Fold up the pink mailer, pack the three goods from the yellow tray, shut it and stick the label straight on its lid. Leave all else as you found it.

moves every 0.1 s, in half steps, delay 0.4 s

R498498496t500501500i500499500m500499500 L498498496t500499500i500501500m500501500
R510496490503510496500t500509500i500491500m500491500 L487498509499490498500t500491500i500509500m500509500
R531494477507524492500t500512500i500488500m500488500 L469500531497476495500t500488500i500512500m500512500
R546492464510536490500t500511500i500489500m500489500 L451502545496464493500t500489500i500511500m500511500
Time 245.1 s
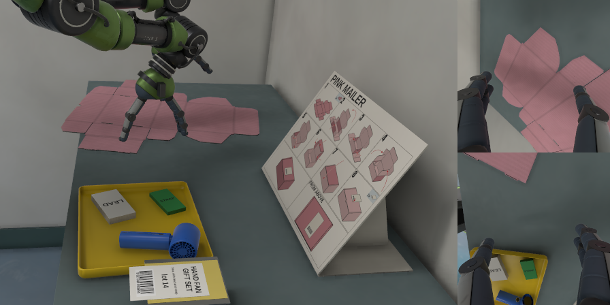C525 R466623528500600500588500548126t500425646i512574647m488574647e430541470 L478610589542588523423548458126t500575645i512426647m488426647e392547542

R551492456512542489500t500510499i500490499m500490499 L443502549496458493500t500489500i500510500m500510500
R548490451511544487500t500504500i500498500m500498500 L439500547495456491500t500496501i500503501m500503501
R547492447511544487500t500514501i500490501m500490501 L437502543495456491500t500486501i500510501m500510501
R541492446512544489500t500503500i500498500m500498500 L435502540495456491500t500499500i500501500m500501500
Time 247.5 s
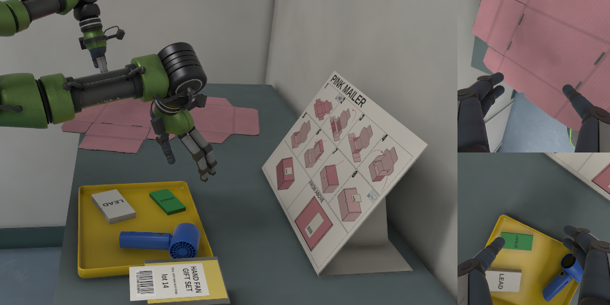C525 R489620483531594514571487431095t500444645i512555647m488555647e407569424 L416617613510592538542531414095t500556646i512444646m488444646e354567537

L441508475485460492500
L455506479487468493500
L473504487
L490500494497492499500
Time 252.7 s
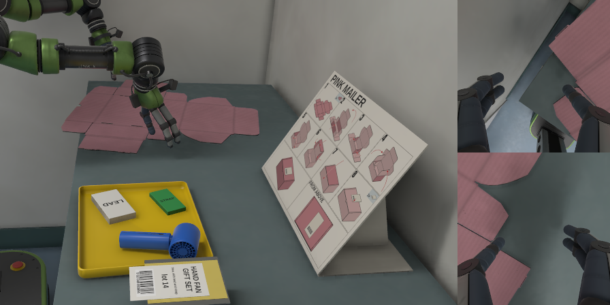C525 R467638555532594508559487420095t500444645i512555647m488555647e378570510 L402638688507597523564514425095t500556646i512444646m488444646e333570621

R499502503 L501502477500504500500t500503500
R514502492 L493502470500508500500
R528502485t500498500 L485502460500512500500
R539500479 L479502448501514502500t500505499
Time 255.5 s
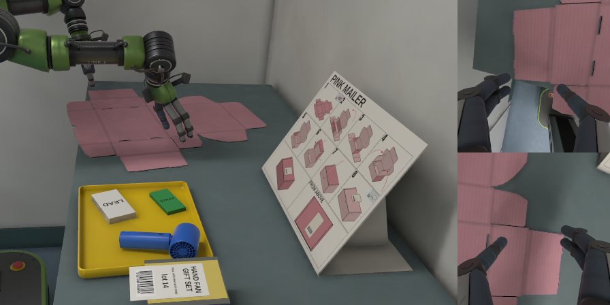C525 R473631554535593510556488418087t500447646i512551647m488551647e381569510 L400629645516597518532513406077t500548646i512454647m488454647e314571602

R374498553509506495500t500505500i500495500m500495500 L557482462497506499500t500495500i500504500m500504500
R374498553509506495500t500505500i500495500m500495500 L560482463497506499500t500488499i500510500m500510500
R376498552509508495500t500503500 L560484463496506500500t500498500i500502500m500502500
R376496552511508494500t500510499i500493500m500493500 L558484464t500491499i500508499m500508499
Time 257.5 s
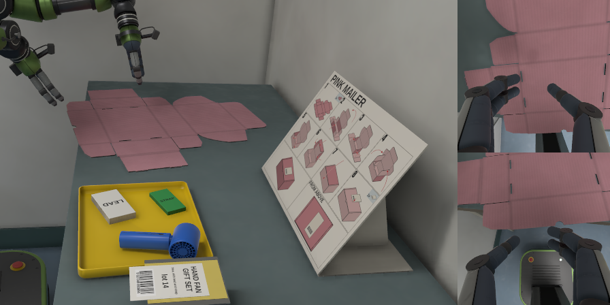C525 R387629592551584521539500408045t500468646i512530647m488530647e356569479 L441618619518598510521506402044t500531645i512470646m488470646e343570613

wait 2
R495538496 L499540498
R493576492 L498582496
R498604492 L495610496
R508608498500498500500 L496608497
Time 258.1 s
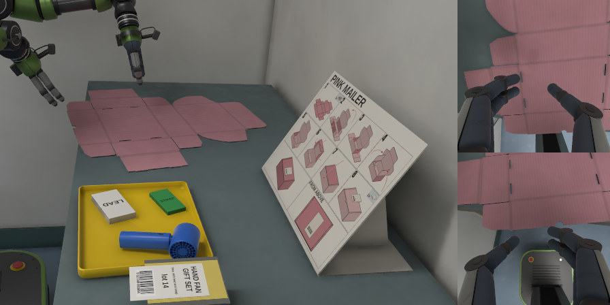C525 R387629592551584521539500408045t500468645i512530647m488530647e356569480 L442618619518598510521506402044t500531645i512470646m488470646e344570613

R523598505 L496586497
R534582513 L497562499
R538552516 L497546499
R533520514 L497538499
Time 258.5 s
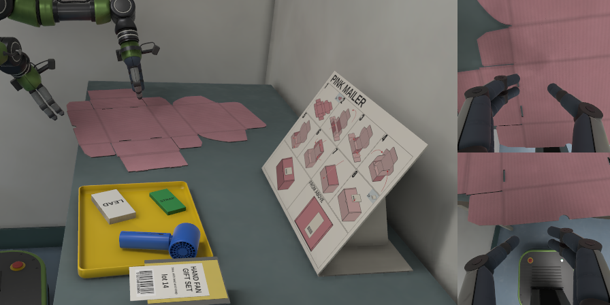C525 R387641591551584521539500408045t500468645i512530647m488530647e356569481 L442632619518598510521506402044t500531645i512470646m488470646e344570613

R520482507 L497526499
R511454503 L496524502500498500500
R511436503 Lt500502502
R516430505499500503500 Lt500503502m500501501
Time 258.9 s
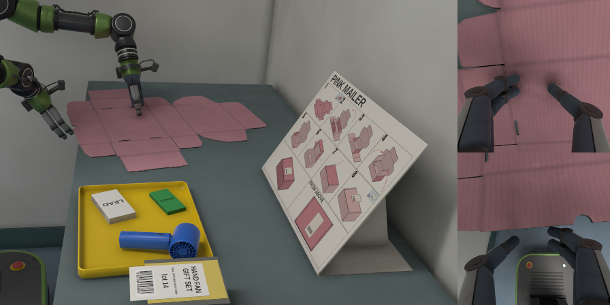C525 R393655594550584521539500408045t500468645i512530647m488530647e355571490 L442643619519598509521505402043t500530644i512470646m488470646e345569613

R527430508497500504500 Lm500501502
R540432510497500506500 Lt500504503
R558436514496500509500i500502500
R573442517493500513500 Lt500504503
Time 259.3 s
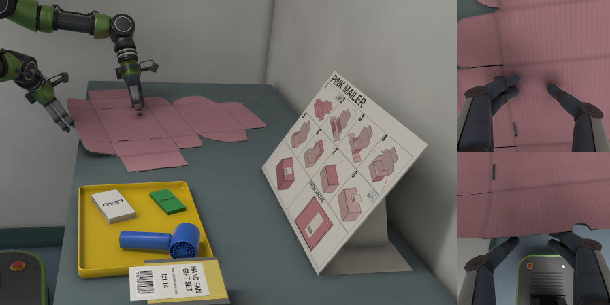C525 R395646594550584522539500408045t500468645i512530647m488530647e354570488 L442643619520598508521504402043t500529644i512470646m488469646e345569613

R587456521493500513500 Lt500505502
R596474525492500514500i500504500
R599496531492500514500i500505500 Lt500506502
R593514534493500513500i500507501
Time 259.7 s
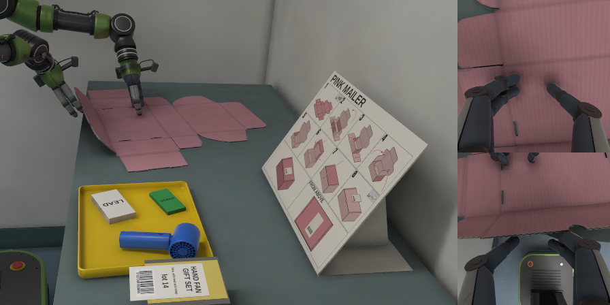C525 R403635596546587520539501408044t500468645i512528647m488530647e353571491 L442642619520598508521504402043t500530645i512470646m488469646e345569613

R571522525496500509500i500507501
R545522516i500506501
Ri500505501 Lt500507501
hold
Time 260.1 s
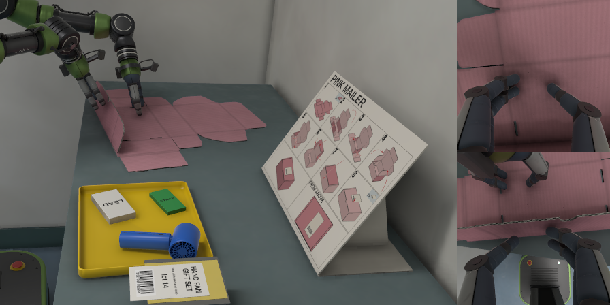C525 R418632601538591516539500408044t500468645i512529646m488530647e358572504 L442642619520598508521504402043t500530646i512470646m488470647e345569613

R509508504i500504502
Lt500507502
hold
Ri500502502 Lm500499501
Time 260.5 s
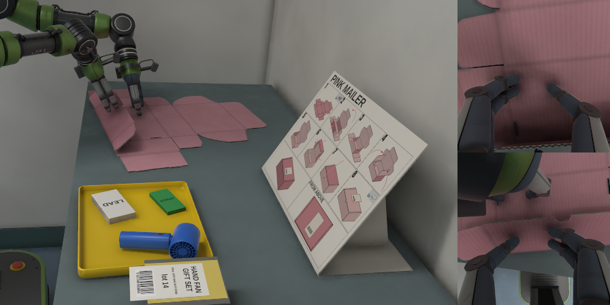C525 R423634602537592515539500408046t500468645i512531645m488530647e361572508 L442642619520598508521504402043t500530645i512470646m488470646e345569613

Lt500508502
R505506497
R499496485500512500500i500501502
R489484467500524500500
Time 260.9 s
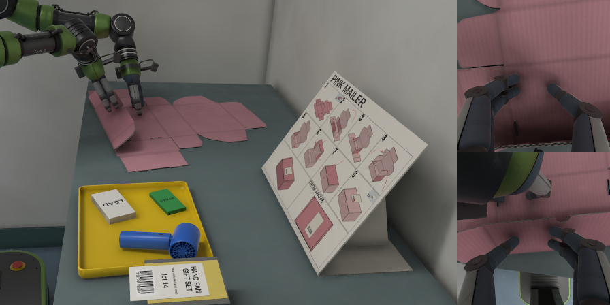C525 R423634603537592515538500408046t500468645i512532646m488530647e361572508 L442642619520598508521504402043t500531645i512470646m488470646e345569613

R481474449502534504500i500503502 Lt500509502m500498501
R475472434503538510500 Lm500498502
R473474421505538513500
R474478414505540513500i500498499 Lm500497502
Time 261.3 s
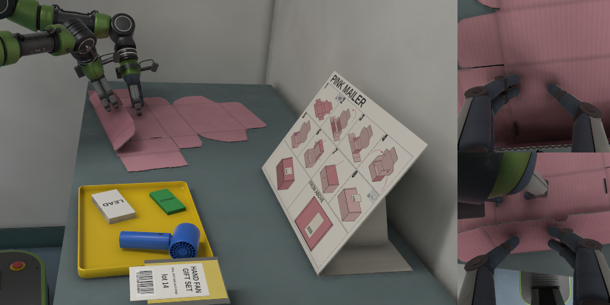C525 R423633601538592514535499406045t500468645i512530647m488530647e361572507 L442642619520598508521504402043t500531645i512470646m488470646e345569613

R474482410507540510500t500501500i500498498
R477482408509540504500
R492478406510540501500i500499499 Lt500509502
R512472405512540501500
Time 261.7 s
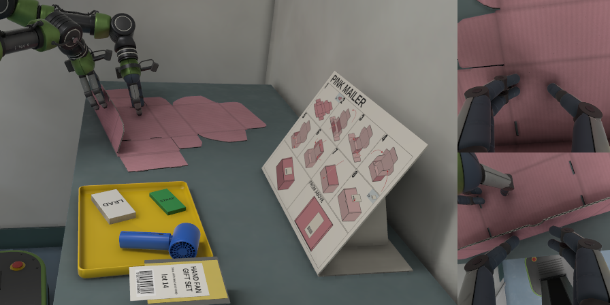C525 R418628588534594507511503401046t500468645i512533648m488530647e353571495 L442642619519598508521504402043t500531645i512470646m488471647e345569613

R537472405513538502500 Lt500510502m500496501
R556476406515538506500
R569484410516536509500t500501500
R572492420517534511500
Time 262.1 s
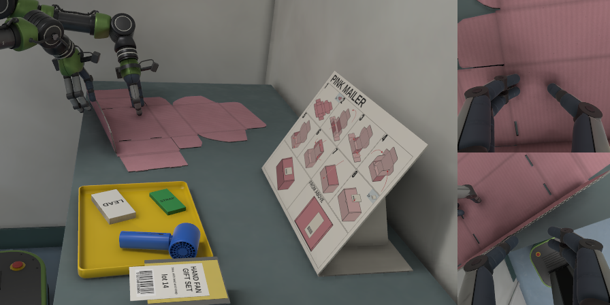C525 R415624571534594505487510401048t500465646i512531647m488530647e343568483 L442642619519598508521504402044t500531645i512470646m488471647e345569613

R554498444 Lm500496502
R529500473506512503500
Lm500495502
Lt500511503
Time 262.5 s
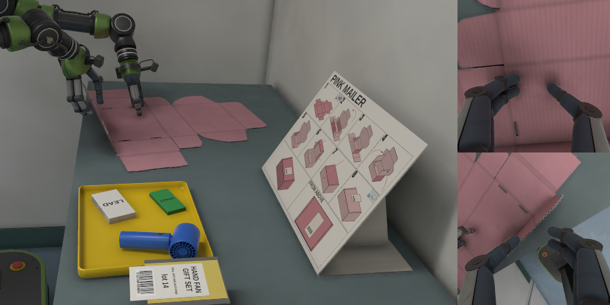C525 R424620557531595507467517407045t500469645i512531647m488530647e334566483 L442642619520598508521504402043t500531645i512470646m488470646e345569613

hold
hold
L497526499t500512502
R505502502 Lm500495501
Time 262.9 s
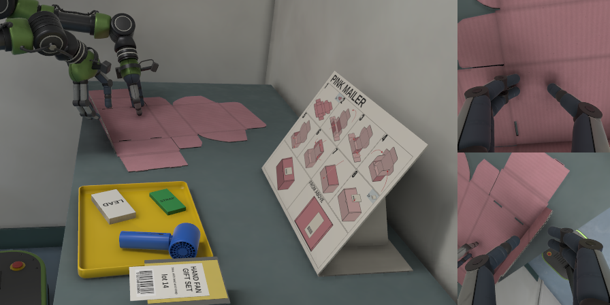C525 R428620552529595509460521411045t500469646i512531647m488530647e331566488 L442642619519598508521504402043t500531645i512470646m488470647e345569613

R506502503
R506502503 Lt500513501m500494501
hold
hold
Lt500513502
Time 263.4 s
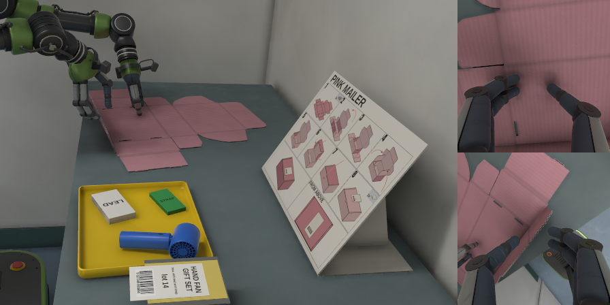C525 R429620552529595509460521411045t500469646i512531647m488530647e331567488 L442642619520598508521504402043t500530646i512470646m488470647e345569613

hold
R503522501 Lt500514502
R505566502
R518582504500496500500
R544554510500488500500 Lm500493502
R563512520502478499500
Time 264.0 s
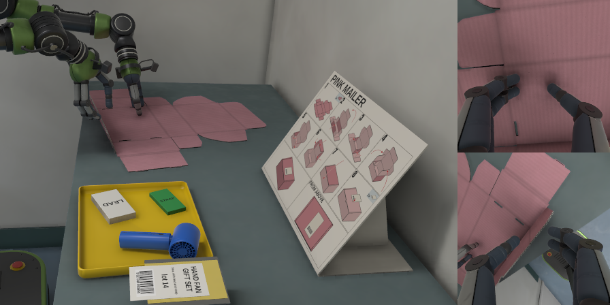C525 R429620552529595509460521411045t500469646i512531647m488530647e332567488 L442642619520598508521504402043t500531645i512470646m488470646e345569613

R570492533506468499500 Lt500515502
R562492539509462500500
R549498544511460499500
R536504544512458501500
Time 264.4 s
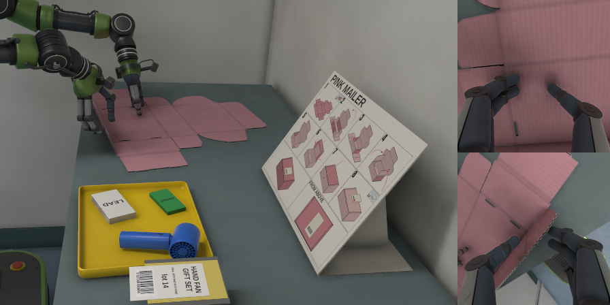C525 R431631553529595509462520410045t500469646i512531647m488530647e335568490 L442642619520598508521504402043t500531645i512470646m488470646e345569613

R524510544512456501500
R517514543513456502500i500498500
R509518543514456504500i500497500 Lt500516502m500492502
R505520547515456503500i500491500
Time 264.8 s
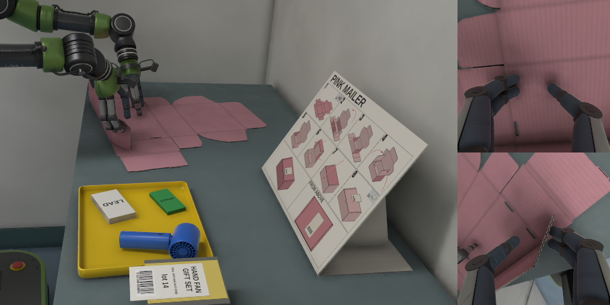C525 R442630559527594519481524405045t500469646i512532647m488530647e345571498 L442642619520598508522504402044t500531645i512470646m488470646e345569613

R501524556516456505500i500484500m500491500
R494526565519456506500i500476500m500486500 Lm500495501
R483530573520454507500i500468500m500480500
R481530574522456506500i500460500m500473500 Lm500498500
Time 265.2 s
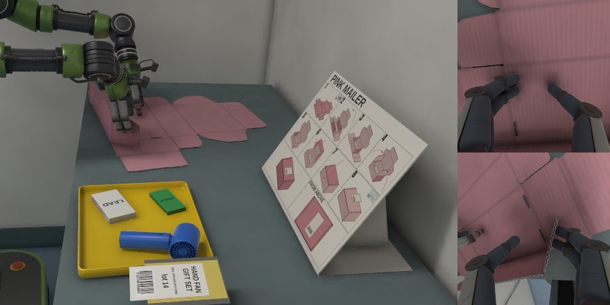C525 R444631565518593532508531405057t500469646i512545646m488539647e357572503 L442642618520598509522504402045t500532646i512470646m488468647e346569613

R507506508498502501500t500489500i500458502m500476501 L507508508498500501500t500502500i500501500m500502499 B500500500
R515498485494512501500i500484500m500483499 Lt500494499i500504500m500505499
Ri500511501m500496499 Lt500490498m500504499
R499492485502502499500i500516501m500499500 Lm500503500
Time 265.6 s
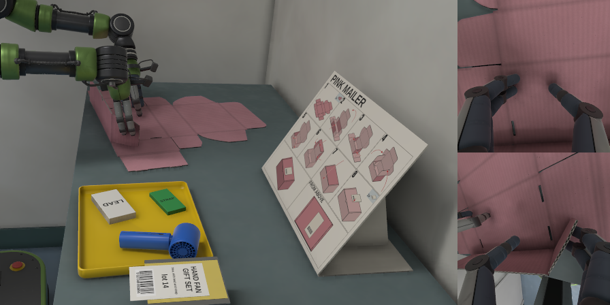C525 R441631569509592538524534409073t500469646i512564643m488554645e362572505 L442642618520597509522505403048t500533646i512470646m488465648e346569613

Rm500503500 L496504497t500493499i500502499m500503500
Ri500507500m500505500
Rm500507500 Lt500505501i500496500m500500501
Rm500507500 Li500495501
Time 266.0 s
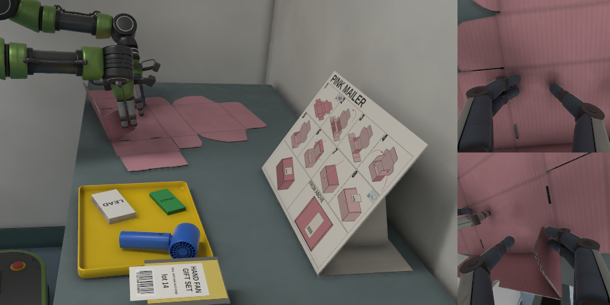C525 R443632571508593537525534409055t500458646i512532647m488530646e362572505 L443643619520598507522503402041t500530645i512473646m488470645e346569613

Rm500506501
Rm500505501 Lt500505502m500500502
R497500499m500504500 Lt500505501
Rm500503500 Lt500505501
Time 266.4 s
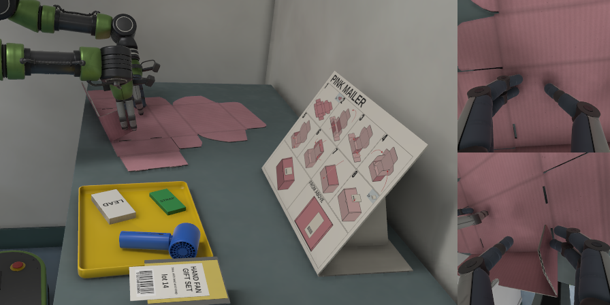C525 R443631570509592537525534409063t500458645i512541647m488535646e362572505 L443643619520598509522504402039t500527644i512473646m488469646e346569613

L497506499t500504501
hold
hold
R502500508500502500500t500501500i500499500 L490514499503500501500
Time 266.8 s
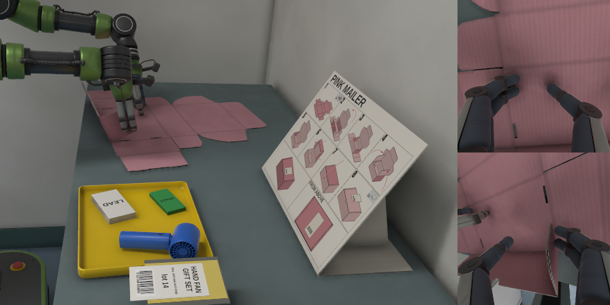C525 R442631570509592537525534409066t500458645i512541647m488541647e362572505 L443642619520598509522504402044t500531645i512470646m488469647e345569613

R503502514502504499500t500506500i500495500m500496500 L486520499504500503500
R505502513504504498500t500515498i500489499m500489499
R503502505504504498500t500517497i500487498m500486498 L486522499t500502501
R500500500504504498500t500519495i500485497m500483497 Lm500501500
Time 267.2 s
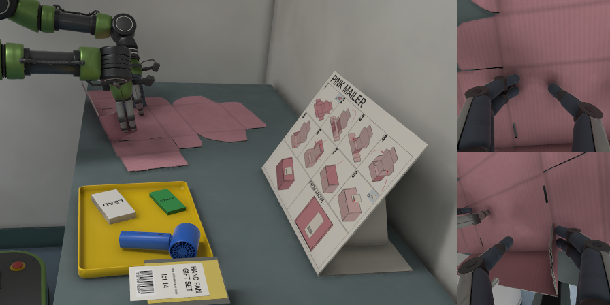C525 R442631570509592537525534409067t500458645i512541647m488543647e362572505 L443642619520598509522504402045t500532646i512470646m488469647e345569613

R499500498504504500500t500510497i500492498m500490498
Rt500493503i500503502m500499502
R497500504504500500500i500506502 Lm500501499
R490502515507490501500i500505502
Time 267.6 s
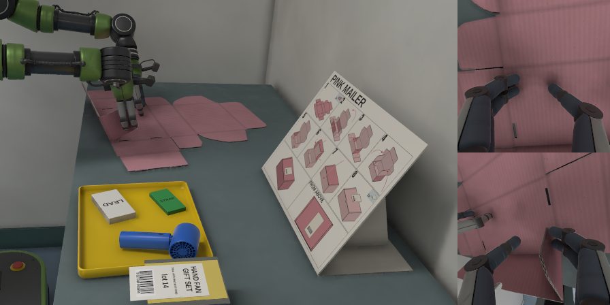C525 R443632572510592538523535409042t500473643i512530646m488534646e362572505 L443642619520597510522505403045t500532645i512470646m488469647e345569613

R482506526508480502500 L486520499t500502501
R477506533509472504500 Lt500502501
R475506534509472504500
R481504524506480503500
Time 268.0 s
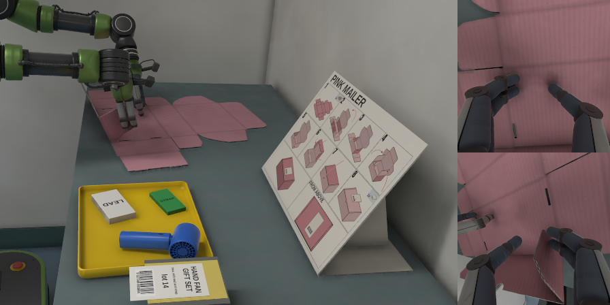C525 R443632572511591540522537410043t500471645i512530646m488531647e361572504 L443642619521597509522505403045t500532645i512470646m488469647e345569613

Rm500498500 L486520499505502504500
Lt500502502m500500501
Rm500498499
R498498501m500497499
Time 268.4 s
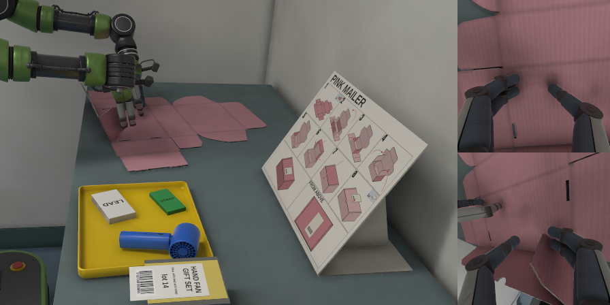C525 R439633577502589546535543416046t500469646i512531647m488532647e365572506 L443642619521597509522504403045t500532645i512470646m488470646e345569613

R504498498
R535494488504494495500
R571492475510490490500
R599490469515494485500
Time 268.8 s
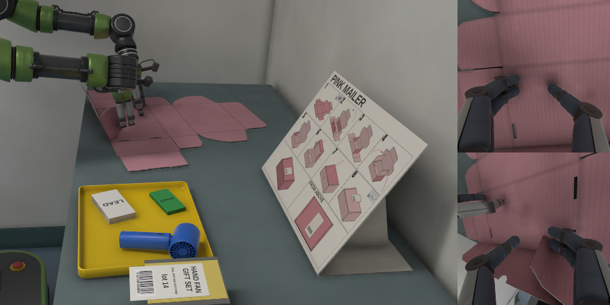C525 R438633578501588547537543418045t500469646i512531647m488532647e366571507 L443642618521597509522504403044t500531646i512470646m488470647e345569613

R609494470516504484500
R610498472515512485500m500501500
R609502470511516487500m500501500
R608504464509518491500 Lt500503501
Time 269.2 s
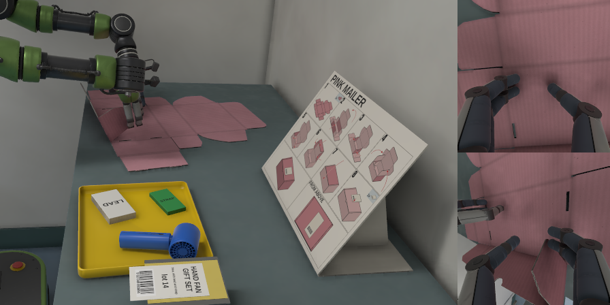C525 R446632576502586550541545421045t500469646i512531647m488530647e370571508 L443642618521597509522504403044t500531646i512470646m488470647e345569613

R606506461508518493500
R604508457507516496500
R598512458505516497500
R567530473
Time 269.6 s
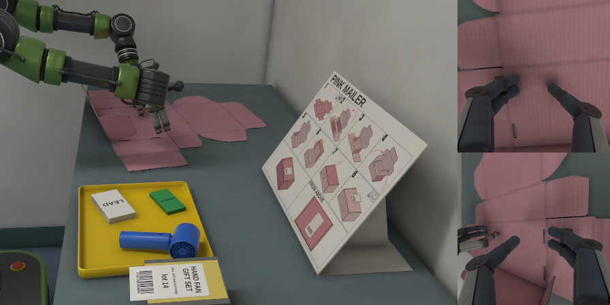C525 R465632571512581557540549422045t500469646i512531647m488530647e383568509 L443642618521597509522504403044t500531646i512470646m488470647e345569613

R532548492 Lm500500499
R504542507 Lt500503500
R494522515
R489506517 Lt500503501m500499500
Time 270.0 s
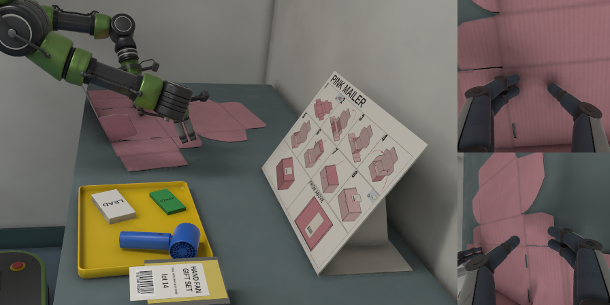C525 R483634563520578559533551421045t500469646i512531647m488530647e399563508 L443642618521597509522504403044t500531646i512470646m488470647e345569613

R487502518500500500500
R489502517m500503501 Lm500499501
R492500514
R492494511
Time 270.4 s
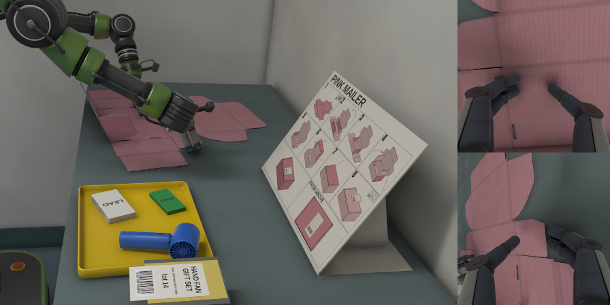C525 R486640564521578559533551420044t500469646i512531647m488528646e408558509 L443642618521597509522504403044t500531645i512470646m488470646e345569613

R492486511 Lt500504502
R492474511m500500501
R492464511m500497501
R492458514
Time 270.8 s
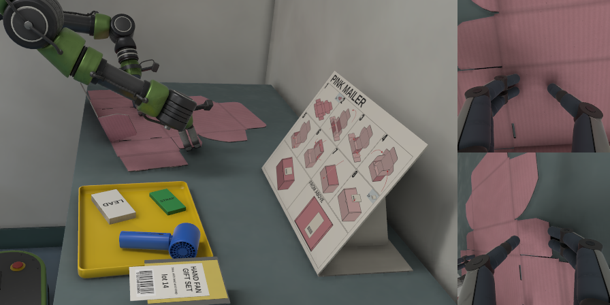C525 R485639566521578558533551420046t500469646i512531647m488532646e406559510 L443642618521597509522505403044t500531645i512470646m488469646e345569613

R489458517m500492500 Lm500499501
R487458523m500490499
R487462526m500487498
R487474523m500485497
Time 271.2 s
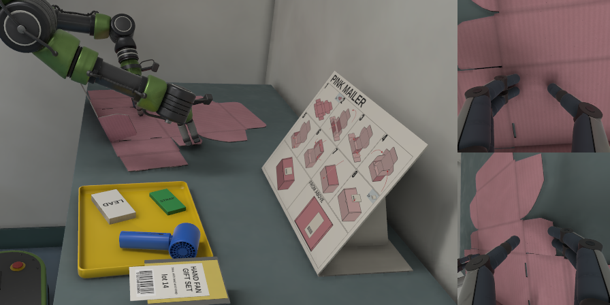C525 R484634567521578558533551420049t500469646i512531647m488538648e401561510 L443642618521597509522504403044t500531645i512470646m488470646e345569613

Rm500484497
Rm500483497 Lt500505501
Rm500484497 Lt500505502
Rm500484498
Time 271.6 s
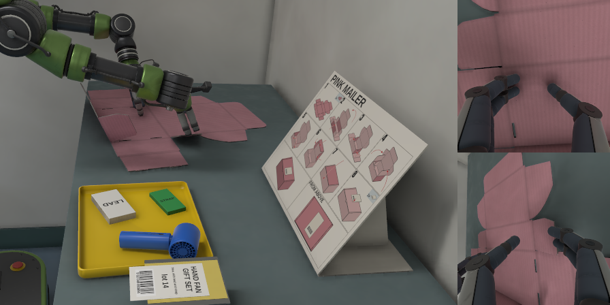C525 R483628569522579558533550420049t500469646i512531647m488539648e397563510 L443642618521597509522505403044t500531645i512470646m488470647e345569613

hold
Rm500488499 Lt500506502m500499500
hold
Rm500493501
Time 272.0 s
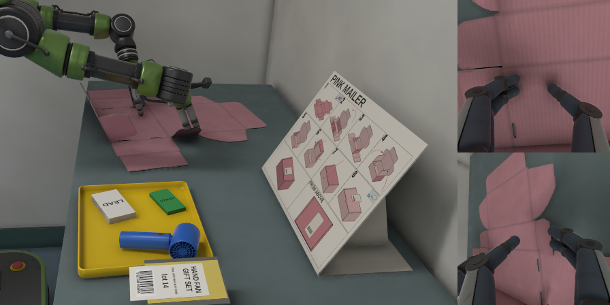C525 R483627570522579558533550420046t500469646i512531647m488532645e396564510 L443642618521597509522505403044t500531645i512470646m488470647e345569613

Rm500496502 Lt500506501
Rm500499503
Rm500503503 Lt500506501
Rm500505504 Lt500506501m500499500
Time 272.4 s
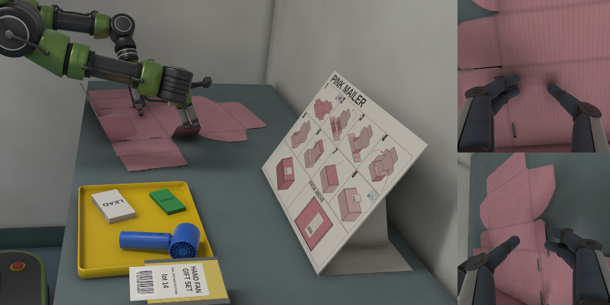C525 R483626570522578558533550420041t500469646i512531647m488522644e396564510 L443642618521597509522504403044t500531646i512470646m488469647e345569613

R495516498m500507504
R509528470m500506504
R517546452m500503502 Lt500506502
R517558459 Lt500506502
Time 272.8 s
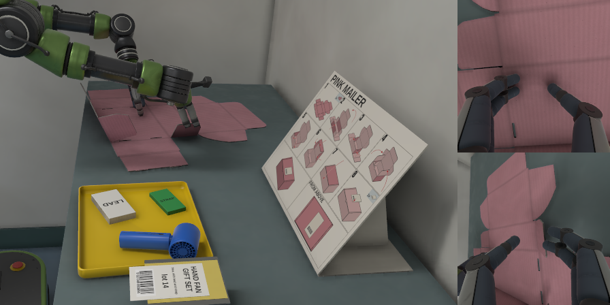C525 R483626570522578558533550420041t500469646i512531647m488522644e396564510 L443642618521597509522505403044t500531645i512470646m488470647e345569613

R504558486m500501499
R487540526 Lm500498500
R476508552m500500499
R477472563497500499500m500500499
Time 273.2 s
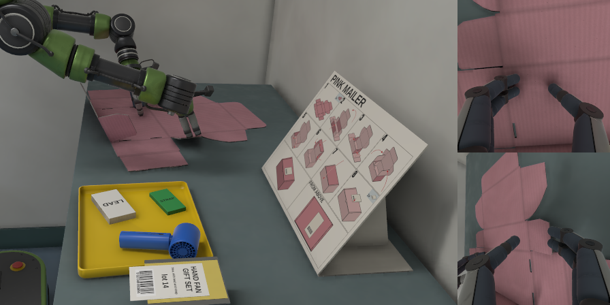C525 R486633564521578559533551421045t500469646i512531647m488530648e402561508 L443642619521597509522504403045t500533645i512470646m488470646e344569613

R479452566492498498500 Lt500505502m500500501
R475446568486492496500 Lm500501500
R470454571479488495500
R466472575474486494500
